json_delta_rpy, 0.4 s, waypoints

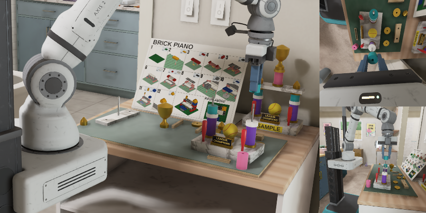R 532 -323 216, 1 0 -100, 98 20 1, 27. Base. Camera -814 -917 568, 79 54 -28, 57 -82 5

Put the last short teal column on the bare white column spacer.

{"arm": {"position": {"x": 1.1, "y": -14.0, "z": -9.3}, "rotation": {"roll": -0.3, "pitch": -0.2, "yaw": 0.5}, "grip": 0.22}, "base": {"forward": 0.1, "left": 0.0, "turn_left": 0.0}}
